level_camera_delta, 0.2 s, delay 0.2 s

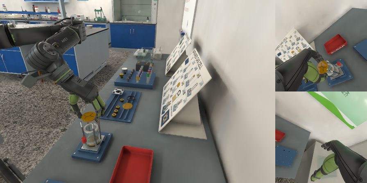R -297 44 42, 0 100 0, 90 0 -44, 96, tips 15 -12 123, 21 106 124, 4 106 125, -13 107 122, -28 104 102. L -158 324 424, 2 100 5, -100 2 10, 43, tips 15 -17 124, 23 -75 125, 6 -76 125, -10 -41 57, -21 -40 52. Base. Camera 467, 1 48 88, 100 -1 0

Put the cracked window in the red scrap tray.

R500500500500500500500 L530476479500518500485t500488498i500505499m500506499r500499499l500499499 B500500500
